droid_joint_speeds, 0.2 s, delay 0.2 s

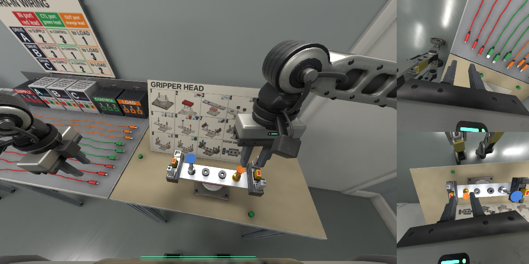R joints 88 44 -80 131 -75 98 -92, 275 -130 1075, -17 0 -99, -1 100 0, 31. L joints 87 90 -97 130 -96 83 131, 300 351 994, 0 0 -100, 100 1 0, 29. Torso joints 490. Base. Head 0 49. Camera 118 0 1360, 66 0 -75, 0 -100 0

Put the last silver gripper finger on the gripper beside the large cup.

[0.00, 0.02, 0.00, 0.00, 0.00, 0.00, -0.02, 0.72, 0.00, -0.01, 0.00, 0.00, 0.00, 0.00, 0.01, 0.74, 0.000, 0.000, 0.000, 0.16, 0.00, 0.00]
